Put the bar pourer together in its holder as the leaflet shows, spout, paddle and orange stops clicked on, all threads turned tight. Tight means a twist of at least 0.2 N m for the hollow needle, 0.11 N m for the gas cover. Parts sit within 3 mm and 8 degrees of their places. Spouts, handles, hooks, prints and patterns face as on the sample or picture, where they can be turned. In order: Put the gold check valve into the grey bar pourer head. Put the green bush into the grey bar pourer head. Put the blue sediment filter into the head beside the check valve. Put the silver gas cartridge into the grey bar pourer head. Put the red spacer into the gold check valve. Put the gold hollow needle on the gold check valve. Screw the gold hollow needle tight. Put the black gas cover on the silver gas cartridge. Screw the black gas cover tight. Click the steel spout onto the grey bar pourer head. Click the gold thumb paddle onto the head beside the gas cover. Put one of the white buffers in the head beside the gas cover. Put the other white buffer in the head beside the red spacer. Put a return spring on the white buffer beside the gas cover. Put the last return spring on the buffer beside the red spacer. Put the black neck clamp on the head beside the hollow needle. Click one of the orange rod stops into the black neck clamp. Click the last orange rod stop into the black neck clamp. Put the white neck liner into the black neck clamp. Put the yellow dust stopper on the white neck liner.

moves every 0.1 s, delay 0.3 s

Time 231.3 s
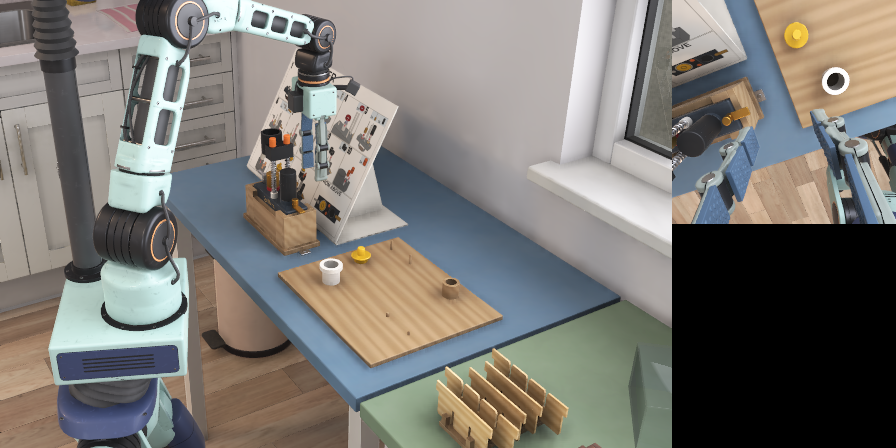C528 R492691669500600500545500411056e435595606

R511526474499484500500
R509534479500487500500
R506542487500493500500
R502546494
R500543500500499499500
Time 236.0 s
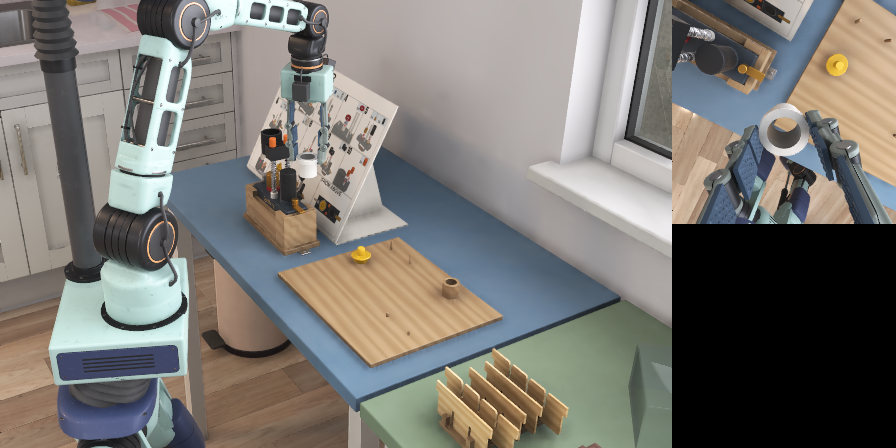C528 R487683675500600499597500477047e436595604

R482481536500481500500e500511523
R482482537501481500500
R482481536501482500500
R482482536500482500500
R483487535500483500500
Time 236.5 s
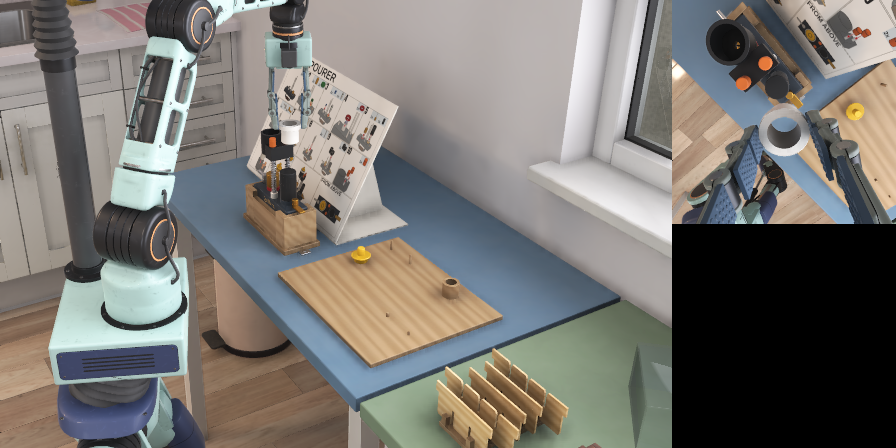C528 R476671697500600500599500516047e437601618

R485494532501484500500
R489507523501488500500
R493517514501492500500
R496520508
R499516503
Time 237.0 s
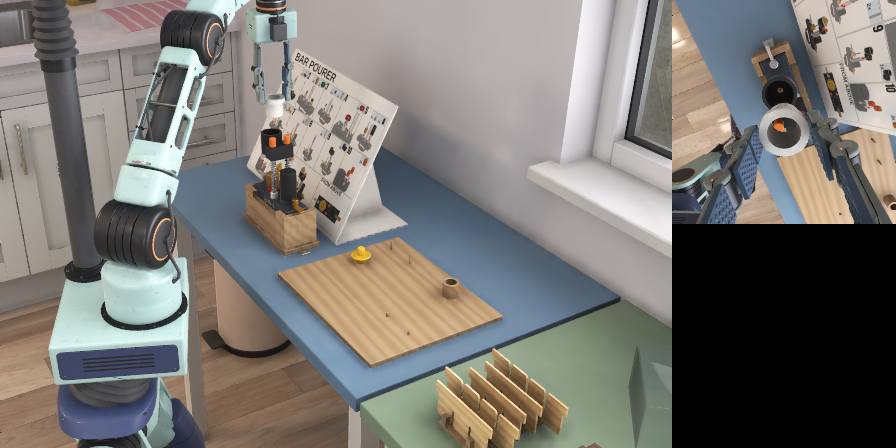C528 R467666713500600500590500543047e438611630

R500509500500500500500
hold
hold
hold
R500501500
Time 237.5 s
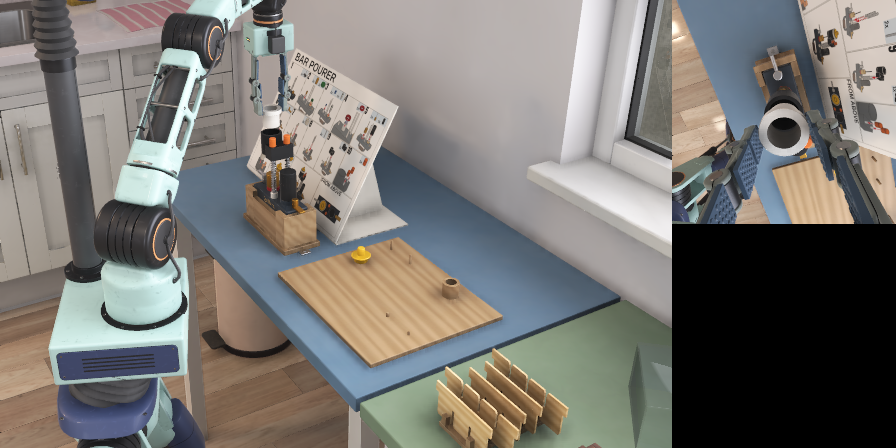C528 R466674716500600500588500548047e438613633

R500503500502500501500
R500504499503500502500
R501504498504500503500
R500505499504500503500
R501505499504500502500
R500504499503500502500
R501503499502500501500
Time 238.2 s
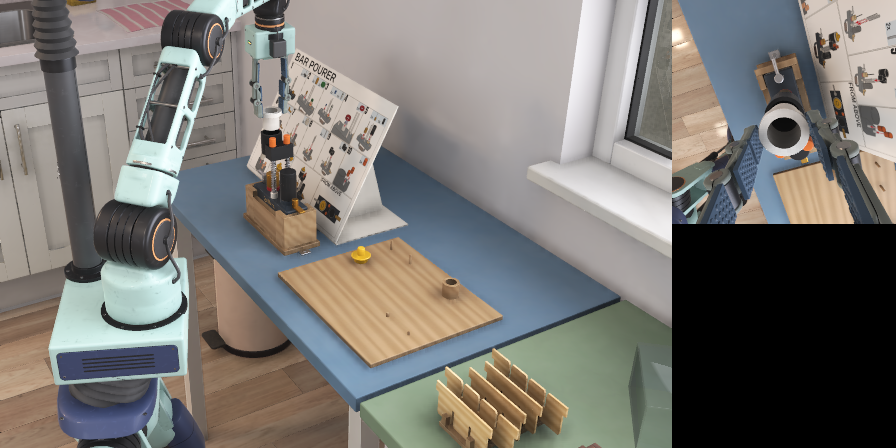C528 R466676716497600505588501548047e439609629

R501503499
R501502498
R502501497
R502501498499500500500
R500502500497500498500
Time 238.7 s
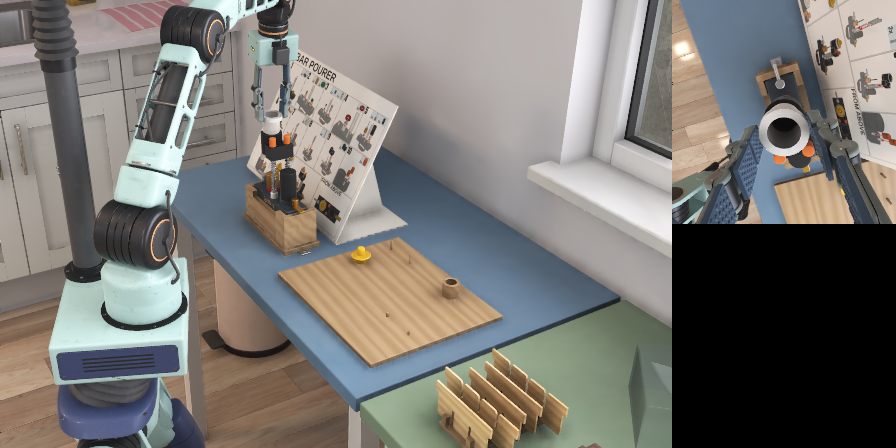C528 R466678715495599509588500548047e439608626

R499503502494500497500
R498503503494500496500
R498504503494500497500
R499504502495500497500
hold
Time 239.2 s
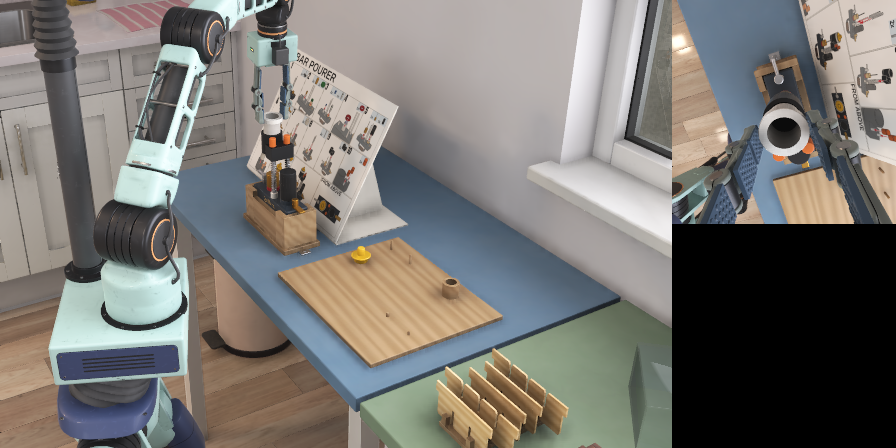C528 R466678715498600503588501548047e439610630

R500502500
hold
hold
R500506499498500500500
R500511499497500499500
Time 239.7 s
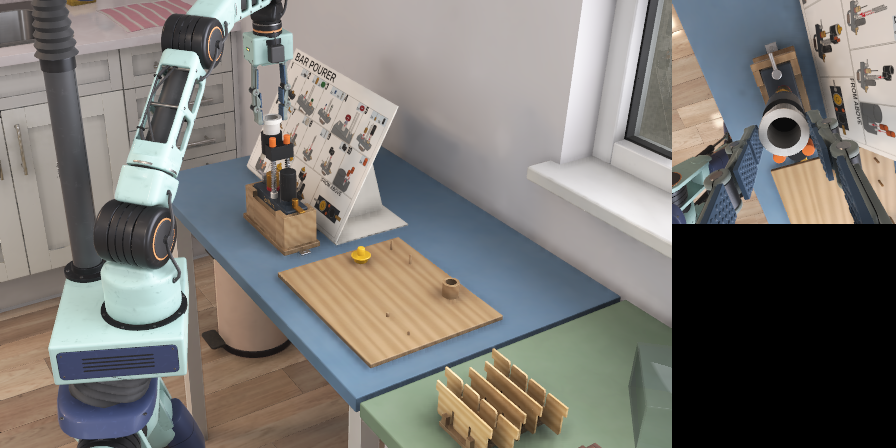C528 R466679716501600498588500548047e438613633

R500514499
R501514499
R502514499
R501514499
R501513498
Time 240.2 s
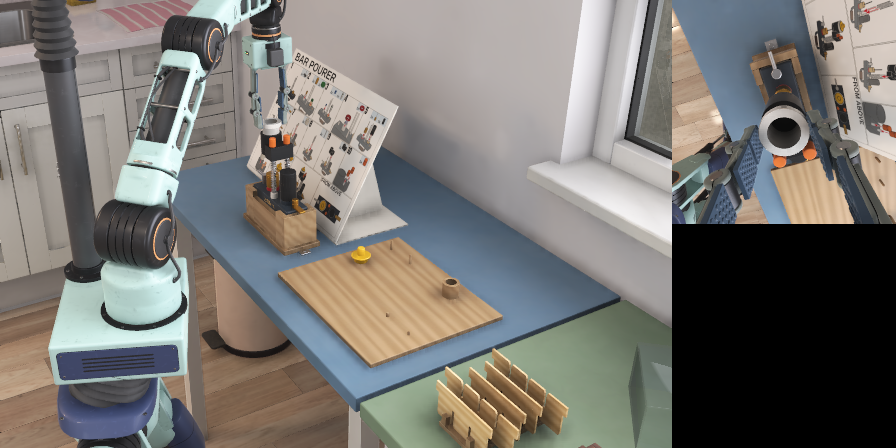C528 R465683716502600496588500548047e438614634

R501513498
hold
R502514499
hold
hold
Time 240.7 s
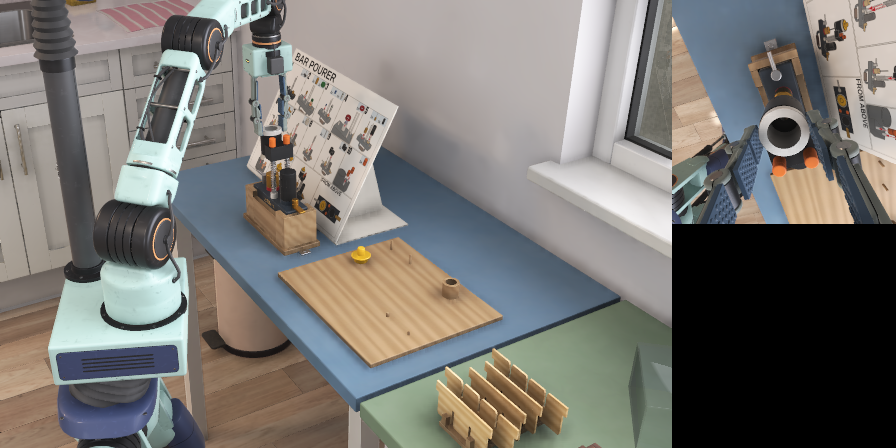C528 R465686716502600496588500548047e438614634

R501510499
R501507499
R501503500
R500500500499500500510
R500500500499500500506
hold
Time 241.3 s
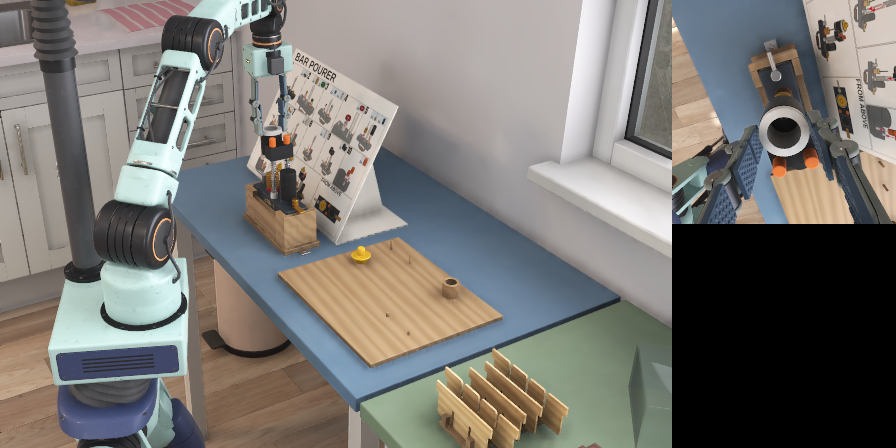C528 R466686716502600496588500548047e438614634

hold
R500499500
hold
hold
hold
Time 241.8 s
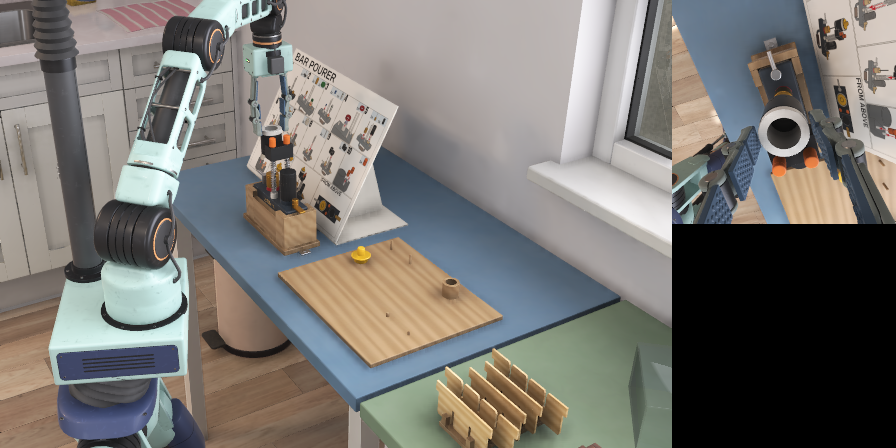C528 R466686716502600495588501548053e438614635

R500492500503500501500
R501483499505500502500
R505477495
R510478491501500501471
R518488485
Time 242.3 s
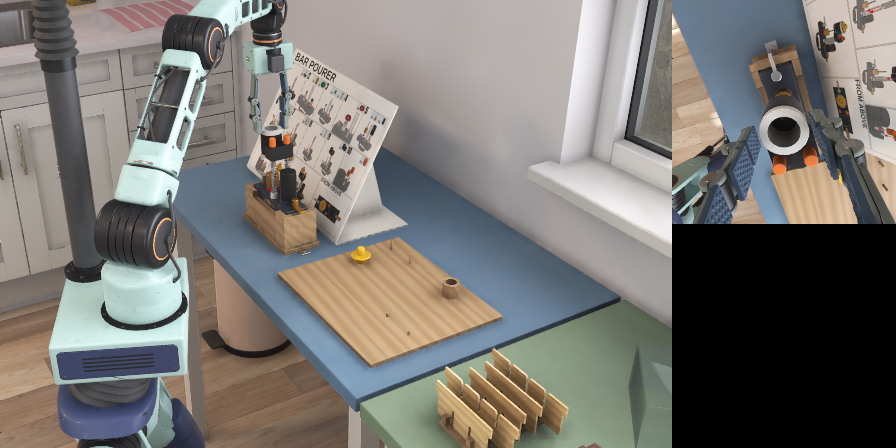C528 R466682716501600499588500548053e438612632

R525501477500499500500
R531511471
R535517467e506489482
R537519466499499500500
R536519467
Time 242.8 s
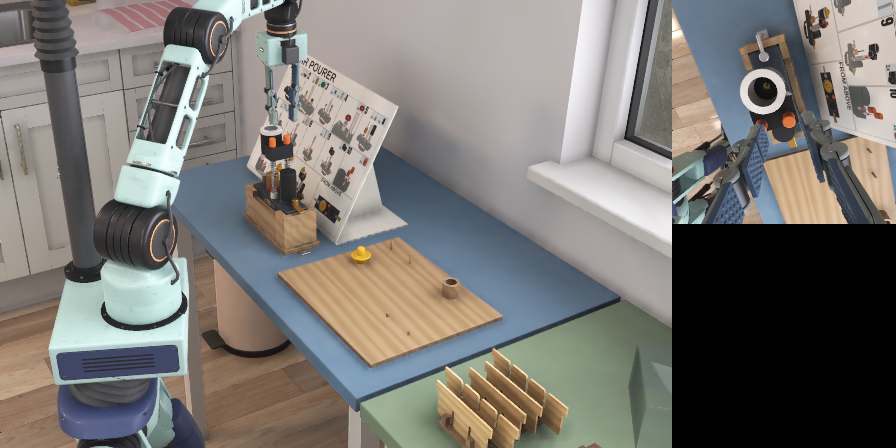C528 R477679706500600500587500549024e442607624

R537520466500499499500
R537519466500498499500
R537519466
R536519468
R534520469500499500500
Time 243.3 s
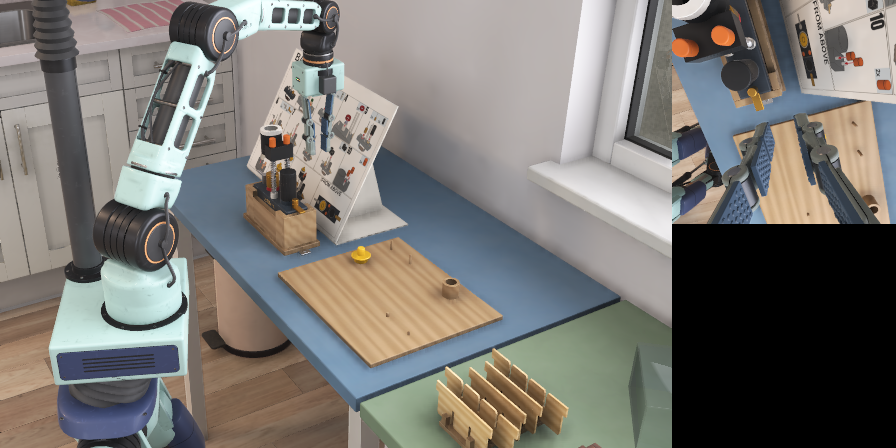C528 R495688689500600500586500550024e446604617

R531523472
R524531478
R516538486
R508545493
R502549498
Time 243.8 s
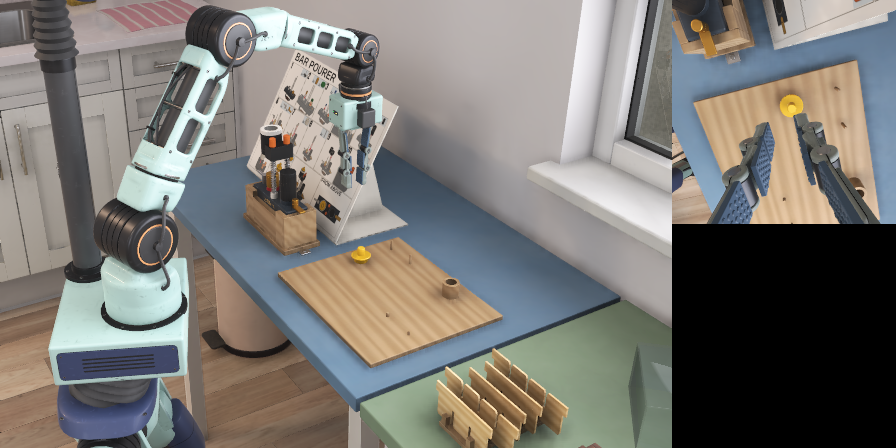C528 R514702671499600500585501552024e455605612

R500544500e507512513
R500537500
R500526500
R500518500
R500508500
